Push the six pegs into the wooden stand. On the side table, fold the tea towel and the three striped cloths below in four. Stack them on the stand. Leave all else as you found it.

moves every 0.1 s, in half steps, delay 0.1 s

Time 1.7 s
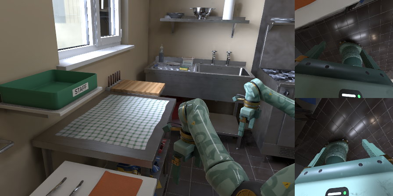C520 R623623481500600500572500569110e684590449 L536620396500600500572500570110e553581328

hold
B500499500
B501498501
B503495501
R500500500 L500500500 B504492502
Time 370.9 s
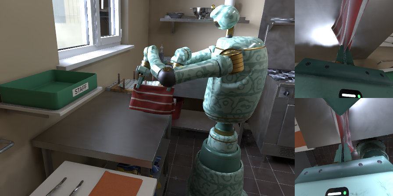C520 R532594541466593485524524594004e555565618 L488595552466593485476476406004e526561493

hold
hold
hold
hold
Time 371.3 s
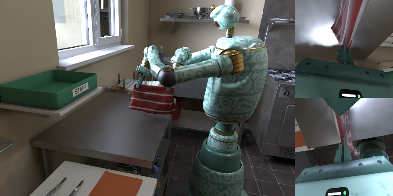C520 R532594541466593485524524594004e555565618 L488595552466593485476476406004e526561493

hold
R501498499
hold
R501500499496500502500 L501500499496500502500
R501504499489500503500 L503502497489500503500e496482507
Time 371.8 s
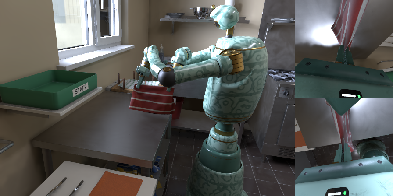C520 R532594541466593484524525594004e555565618 L488595552466593485476475406004e526561493

R503508497482500505500 L503506497482500505500e493470510
R504508496478500506500 L503510494479500505500e492464517
R503510494476500508500 L503512494476500505500e492464520
R504514493476500508500 L503512494475498506500e494470527
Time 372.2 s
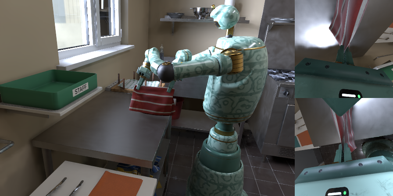C520 R532595540463588472523538590004e558573621 L488597551463588472477462410004e525556495

R504516496476500505500 L504516496478498506500e495476528
R504518498479500505500 L504518498479500505500e496476530
R506522508485500505500 L506520508483500503500e498486534
R509524520489500503500 L509522520489500503500
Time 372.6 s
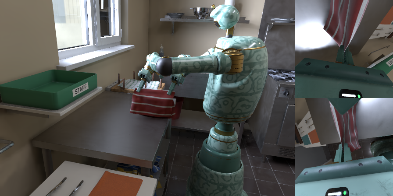C520 R533600539459581458521553582004e564584627 L489601551459581458479447418004e523550501

R510524527490500502500 L510524527
R510522527493500502500 L510522527496500502500
R510522527496500502500 L510522527496500502500
R510524527497500500500 L509524528496500502500
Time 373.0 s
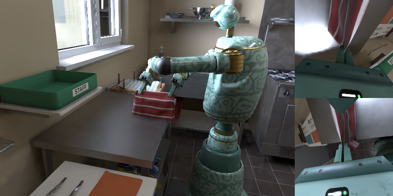C520 R535605545458578454520558579004e569591634 L491606556458578454480442421004e524551509

R509524528497500500500 L509524528496502502500
R509526528 L509524528
R510526527497500500500 L509524528499500501500
R509524525 L510524527499500501500
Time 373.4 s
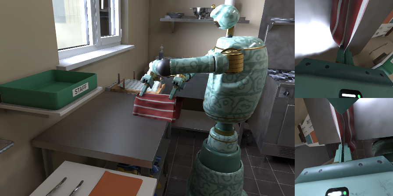C520 R537611551458577452520559578004e575595642 L493611562458577452480440422004e525555517

R509524528499500501500 L509524528
R509524528499500501500 L509524528499500501500
R509524528497500500500 L509524528
R509524528497500500500 L509524528499500501500
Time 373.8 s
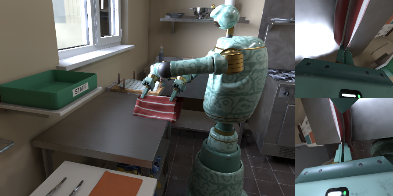C520 R539616557457576451520561577004e581598648 L495617568457576451481439423004e527559524

R509524528 L509524528
R509522528497500500500 L509522528497502500500
R511522529496500502500 L511520529
R509522531 L509520531499500501500
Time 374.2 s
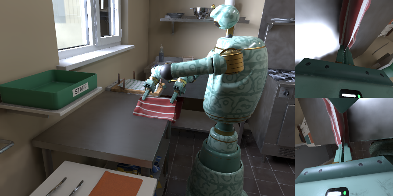C520 R540621563457575450520562576004e587600655 L497622574457575449480438424004e530563531

R511522529 L509522531499500501500
R509520528497500500500 L511522529
R508518527 L509518528499500501500
R508516524497500500500 L506514525
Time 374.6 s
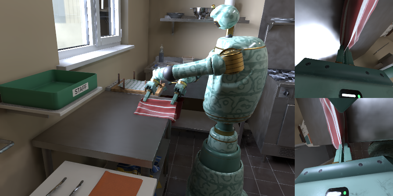C520 R542626570457574448519564575004e594600662 L499627581457574449481437425004e535567540

R506512520 L506512520499502501500
R506510514 L506510514
R503506508 L503504508
hold
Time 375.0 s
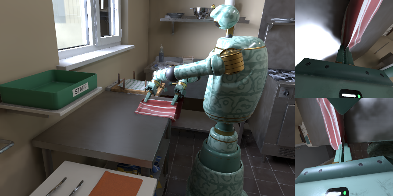C520 R544629574457573448519564574004e599600666 L500630585456573448481436426004e539569545

hold
R501498499
hold
R500496500499500501540 L500498500500498500540
R503492503499500501540 L501492501500498500540
R503488506500500500540 L502486504500500500536
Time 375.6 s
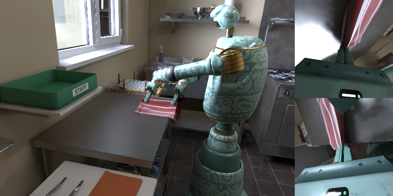C520 R543629574456573448519564574004e599600667 L500630585456573448481436425009e540569546

R503490503500500500540 L502490504
R500496500500500500538
hold
hold
